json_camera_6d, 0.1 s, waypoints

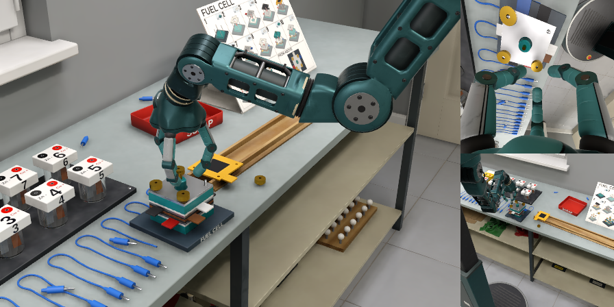R -89 32 1199, 3 89 46, 68 32 -66, 40, tips 0 -28 152, 25 14 152, -25 14 152. Base. Camera 744, 0 -88 -48
{"arm": {"position": [-0.089, 0.032, 1.199], "rotation": [0.737, -0.325, 0.592, 0.675, 0.320, -0.665], "gripper": 0.040, "thumb": [0.000, -0.028, 0.152], "index": [0.025, 0.014, 0.152], "middle": [-0.025, 0.014, 0.152]}, "base": [0.000, 0.000, 0.000]}

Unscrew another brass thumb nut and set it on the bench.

{"arm": {"position": [-0.089, 0.040, 1.203], "rotation": [0.912, -0.198, 0.360, 0.410, 0.402, -0.818], "gripper": 0.041, "thumb": [0.000, -0.029, 0.152], "index": [0.024, 0.014, 0.152], "middle": [-0.025, 0.015, 0.152]}, "base": [0.000, 0.000, 0.001]}
